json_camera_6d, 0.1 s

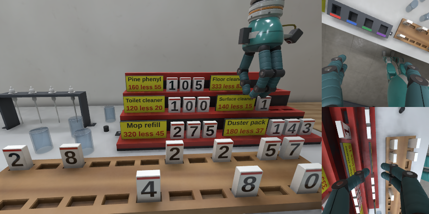R 218 -41 343, 1 96 27, 6 27 -96, 25, tips 0 -22 145, 12 21 147, -12 20 147. L -390 -84 3, 0 95 31, 93 -11 34, 126, tips 0 75 145, 12 -74 147, -12 -74 147. Base. Head -21 18. Camera 216, 0 -95 -31
{"right": {"position": [0.218, -0.041, 0.343], "rotation": [0.998, -0.027, 0.053, 0.059, 0.267, -0.962], "gripper": 0.025, "thumb": [0.000, -0.022, 0.145], "index": [0.012, 0.021, 0.147], "middle": [-0.012, 0.020, 0.147]}, "left": {"position": [-0.390, -0.084, 0.003], "rotation": [-0.359, -0.291, 0.887, 0.933, -0.108, 0.342], "gripper": 0.126, "thumb": [0.000, 0.075, 0.145], "index": [0.012, -0.074, 0.147], "middle": [-0.012, -0.074, 0.147]}, "base": [0.000, 0.000, 0.000], "head": [-0.367, 0.314]}

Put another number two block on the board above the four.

{"right": {"position": [0.172, -0.020, 0.307], "rotation": [0.998, -0.019, 0.056, 0.059, 0.267, -0.962], "gripper": 0.025, "thumb": [0.000, -0.022, 0.145], "index": [0.012, 0.021, 0.147], "middle": [-0.012, 0.020, 0.147]}, "left": {"position": [-0.390, -0.084, 0.003], "rotation": [-0.359, -0.292, 0.886, 0.933, -0.109, 0.342], "gripper": 0.126, "thumb": [0.000, 0.075, 0.145], "index": [0.012, -0.074, 0.147], "middle": [-0.012, -0.074, 0.147]}, "base": [0.000, 0.000, 0.000], "head": [-0.367, 0.313]}
